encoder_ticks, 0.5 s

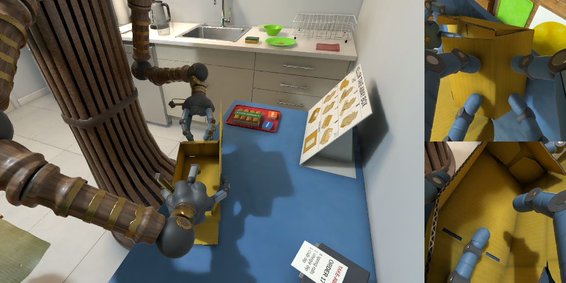R joints 66 64 -117 71 136 -77 -28, 541 -285 828, -27 85 -46, 95 30 -1, 150, tips 0 -85 180, 45 0 179, 27 84 172, -24 0 180. L joints 1 -18 -19 124 34 -73 -7, 456 -92 862, 30 -72 -62, -82 14 -55, 64, tips 0 41 179, 40 0 178, 0 -42 178, -42 0 179. Torso joints 423. Base. Camera 802 -721 1408, -33 71 -62, 92 39 -3
2796,2775,722,2853,3600,1173,1727,150,0,-85,180,45,0,179,27,84,172,-24,0,180,2064,1841,1829,3453,2437,1213,1964,64,0,41,179,40,0,178,0,-42,178,-42,0,179,423,0,0,2048

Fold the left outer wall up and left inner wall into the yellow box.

2796,2772,722,2851,3602,1169,1724,134,0,-82,180,46,0,179,27,79,172,-25,1,180,2008,1983,1732,3429,2217,1003,2183,64,0,42,179,43,0,179,0,-42,179,-42,0,179,423,0,0,2048
